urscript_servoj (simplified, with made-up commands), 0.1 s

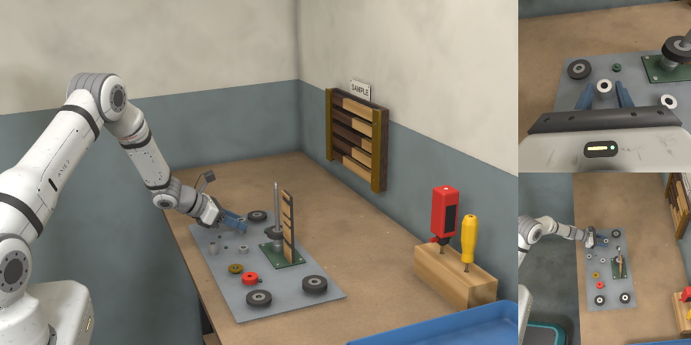R joints -63 56 93 -104 43 -36, 500 552 856, 82 17 -55, 20 -98 0, 40. Torso joints 519. Base. Camera 424 -828 1520, 9 93 -35, 99 -12 -5
servoj([-1.1063, 0.9860, 1.6213, -1.8189, 0.7439, -0.6316])
rq_move(163)
set_torso([0.519])
set_base([0.000, 0.000, 0.0000])

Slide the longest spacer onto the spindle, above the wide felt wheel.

servoj([-1.1046, 0.9992, 1.6158, -1.8307, 0.7450, -0.6179])
